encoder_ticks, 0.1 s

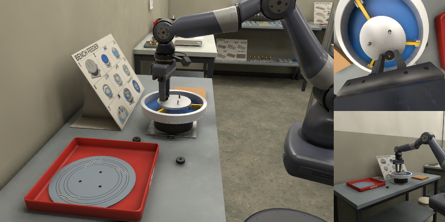R joints -19 46 55 0 79 -167, 596 185 117, -1 0 -100, -10 99 0, 31. Torso joints 455. Camera 216 1001 479, 37 -83 -42, -91 -42 1
1833,2574,2668,2052,2953,147,31,455

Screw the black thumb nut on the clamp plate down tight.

1834,2575,2668,2052,2953,220,31,455
